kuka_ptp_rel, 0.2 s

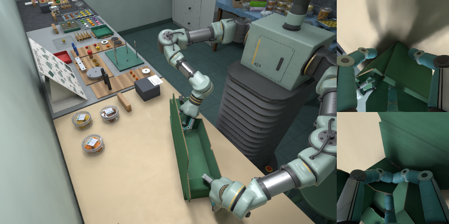R joints 88 29 -115 123 -164 92 115, 487 -115 34, 50 -1 -87, -70 59 -41, 1, tips 0 -6 130, 3 3 130, -14 -2 131. L joints 87 30 -111 51 -74 93 25, 576 206 51, -24 -46 -86, 68 55 -48, 70, tips 0 42 145, 36 -21 145, -37 -23 145. Torso joints 322. Base. Camera 898 381 805, -39 -58 -72, -81 58 -2

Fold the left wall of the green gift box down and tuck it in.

R: GRIP(8.7)
L: PTP_REL {A1 -0.05, A2 -0.18, A3 0.05, A4 -0.04, A5 0.02, A6 -0.10, A7 0.18}
L: GRIP(54.7)
L: SET_thumb({thumb_x 0.0, thumb_y -8.3, thumb_z -8.6})
L: SET_index({index_x -7.1, index_y 4.7, index_z -7.4})
L: SET_middle({middle_x 1.1, middle_y -2.1, middle_z 0.0})
